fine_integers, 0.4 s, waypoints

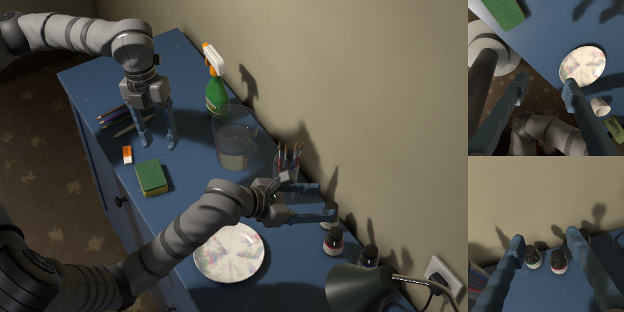R 629 -409 1009, 80 -36 -48, -41 -91 0, 57. L 489 -57 1054, -6 -24 -97, 43 -88 19, 48. Camera -57 -838 2131, 45 45 -77, 69 -72 -2
62860,-40945,100902,24757,-5381,14702,5700,48877,-5712,105432,28413,6358,-1608,4800

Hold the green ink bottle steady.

67128,-35916,86334,23456,-5619,15800,5700,54017,-10477,100901,31370,1756,-42,4800
